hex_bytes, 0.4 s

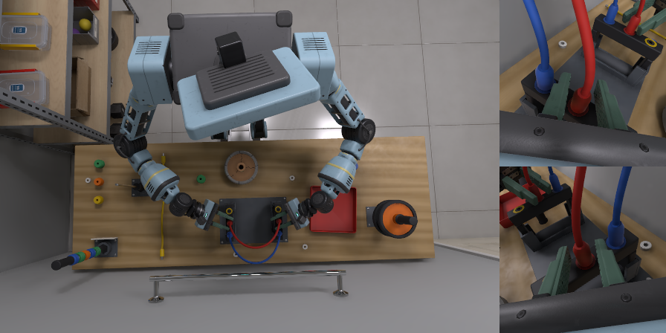R -74 1305 -96, 84 40 -36, -40 0 -92, 31. L 120 1307 -96, -80 45 -40, -45 0 89, 31. Base. Camera 1441, 1 99 10, 100 -1 0

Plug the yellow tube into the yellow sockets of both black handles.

82C7D96E08177E27EAB737F67FD7447F67F37EBB88800800800
